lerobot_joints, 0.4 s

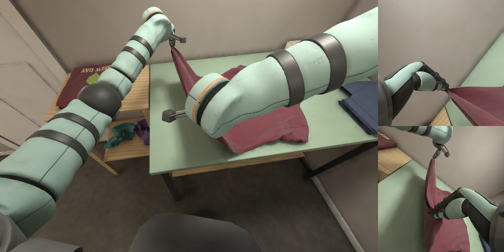R joints 120 37 -92 125 92 -101 153, 425 20 222, 16 6 -99, 99 -2 15, 0, tips 11 34 106, 19 44 106, 6 47 107. L joints 78 24 -21 46 33 -64 46, 796 192 222, 38 3 -93, -92 -7 -38, 0, tips 10 -40 104, 18 -38 104, 3 -43 107. Torso joints 226. Base. Camera 148 12 540, 57 11 -81, 15 -99 -2
{"right_j1.pos": 119.6, "right_j2.pos": 37.4, "right_j3.pos": -91.7, "right_j4.pos": 125.2, "right_j5.pos": 91.7, "right_j6.pos": -101.1, "right_j7.pos": 152.9, "right_grip.pos": 0, "right_thumb_x.pos": 11.2, "right_thumb_y.pos": 33.6, "right_thumb_z.pos": 105.8, "right_index_x.pos": 18.7, "right_index_y.pos": 44.4, "right_index_z.pos": 106.1, "right_middle_x.pos": 6.0, "right_middle_y.pos": 46.6, "right_middle_z.pos": 106.8, "left_j1.pos": 78.1, "left_j2.pos": 23.8, "left_j3.pos": -21.1, "left_j4.pos": 46.4, "left_j5.pos": 32.6, "left_j6.pos": -63.5, "left_j7.pos": 46.1, "left_grip.pos": 0, "left_thumb_x.pos": 9.7, "left_thumb_y.pos": -40.1, "left_thumb_z.pos": 104.2, "left_index_x.pos": 18.0, "left_index_y.pos": -37.6, "left_index_z.pos": 103.8, "left_middle_x.pos": 3.4, "left_middle_y.pos": -43.2, "left_middle_z.pos": 107.1, "t1.pos": 226.5, "forward.pos": 0.0, "left.pos": 0.0, "turn_left.pos": 0.0}

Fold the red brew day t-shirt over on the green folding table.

{"right_j1.pos": 119.5, "right_j2.pos": 38.1, "right_j3.pos": -91.8, "right_j4.pos": 125.6, "right_j5.pos": 91.7, "right_j6.pos": -101.1, "right_j7.pos": 152.9, "right_grip.pos": 0, "right_thumb_x.pos": 17.2, "right_thumb_y.pos": 71.6, "right_thumb_z.pos": 86.2, "right_index_x.pos": 15.0, "right_index_y.pos": 20.9, "right_index_z.pos": 93.1, "right_middle_x.pos": 4.0, "right_middle_y.pos": 31.4, "right_middle_z.pos": 98.5, "left_j1.pos": 79.6, "left_j2.pos": 22.8, "left_j3.pos": -21.4, "left_j4.pos": 43.5, "left_j5.pos": 32.4, "left_j6.pos": -62.2, "left_j7.pos": 45.5, "left_grip.pos": 0, "left_thumb_x.pos": 16.9, "left_thumb_y.pos": -72.3, "left_thumb_z.pos": 86.0, "left_index_x.pos": 14.4, "left_index_y.pos": -19.4, "left_index_z.pos": 93.2, "left_middle_x.pos": 4.4, "left_middle_y.pos": -29.0, "left_middle_z.pos": 98.7, "t1.pos": 226.5, "forward.pos": -1.0, "left.pos": 0.1, "turn_left.pos": 0.6}
